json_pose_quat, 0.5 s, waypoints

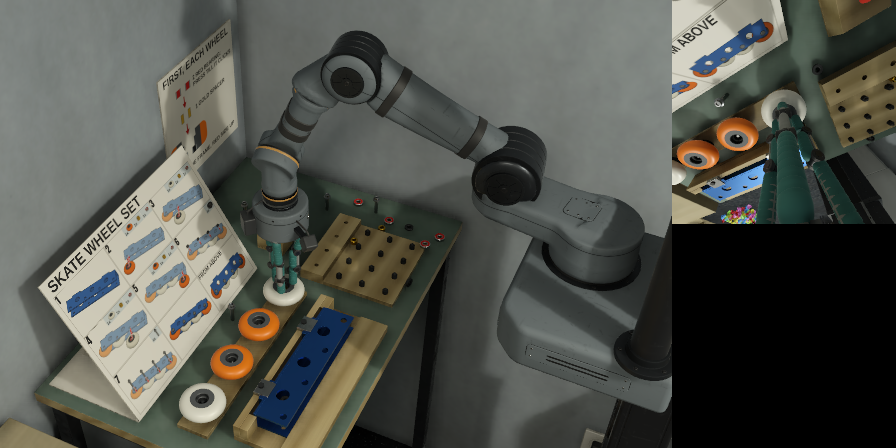R 595 40 65, 0 0 -100, 26 -97 0, 22. Base. Camera -27 1135 1304, 32 -68 -66, -90 -43 1
{"arm": {"position": [0.595, 0.040, 0.065], "rotation": [0.000, 0.992, 0.129, -0.002], "gripper": 0.022}, "base": [0.000, 0.000, 0.000]}

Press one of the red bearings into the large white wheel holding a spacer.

{"arm": {"position": [0.578, -0.022, 0.089], "rotation": [0.001, 1.000, 0.006, 0.000], "gripper": 0.033}, "base": [0.000, 0.001, 0.000]}
